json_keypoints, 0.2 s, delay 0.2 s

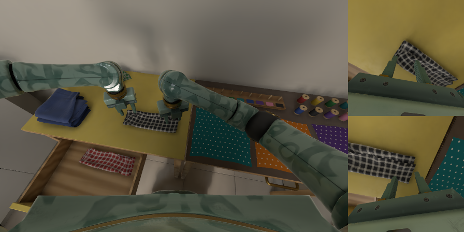R 447 4 817, 0 0 -100, 29 -96 0, 46. L 487 207 818, 0 0 -100, 26 -97 0, 46. Base. Head 0 58. Camera 157 0 1305, 53 0 -85, 0 -100 0
{"right": {"points": [446.2, 3.7, 936.6, 437.1, 35.3, 816.6, 456.4, -27.8, 816.7]}, "left": {"points": [486.2, 206.6, 938.1, 495.0, 175.2, 818.1, 478.1, 238.6, 818.2]}, "base": [0.0, 0.0, 0.000], "head": [-0.001, 1.011]}

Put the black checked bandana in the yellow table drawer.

{"right": {"points": [448.1, -2.4, 934.2, 447.2, 30.9, 815.0, 450.4, -29.4, 813.4]}, "left": {"points": [483.9, 214.6, 934.6, 485.9, 181.9, 815.3, 483.8, 242.0, 814.0]}, "base": [-0.1, 0.1, 0.000]}
